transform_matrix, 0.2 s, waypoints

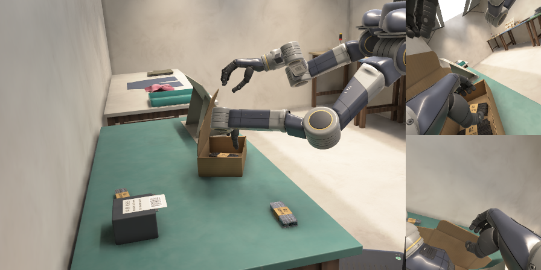R 587 80 304, 58 16 -80, 81 -1 59, 26, tips 15 26 124, 21 67 125, 4 68 126, -13 68 121, -28 70 109. L 574 87 105, -5 -46 -89, -18 88 -44, 54, tips 15 -13 124, 21 -81 125, 4 -81 125, -13 -82 122, -27 -84 109. Base. Camera 334 1348 533, 27 -92 -30, -96 -26 -7
right matrix: -0.089 0.808 0.583 0.587 0.987 -0.006 0.158 0.080 0.131 0.590 -0.797 0.304; gripper: 0.026; thumb: 0.015 0.026 0.124; index: 0.021 0.067 0.125; middle: 0.004 0.068 0.126; ring: -0.013 0.068 0.121; little: -0.028 0.070 0.109
left matrix: -0.981 -0.185 -0.051 0.574 -0.142 0.879 -0.455 0.087 0.129 -0.439 -0.889 0.105; gripper: 0.054; thumb: 0.015 -0.013 0.124; index: 0.021 -0.081 0.125; middle: 0.004 -0.081 0.125; ring: -0.013 -0.082 0.122; little: -0.027 -0.084 0.109
base: 0.000 0.000 0.000

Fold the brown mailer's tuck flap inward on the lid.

right matrix: -0.088 0.799 0.595 0.587 0.988 -0.005 0.153 0.082 0.125 0.602 -0.789 0.303; thumb: 0.015 0.026 0.125
left matrix: -0.989 -0.139 -0.042 0.571 -0.106 0.887 -0.450 0.081 0.100 -0.441 -0.892 0.066; gripper: 0.055; middle: 0.004 -0.082 0.125; little: -0.027 -0.085 0.109
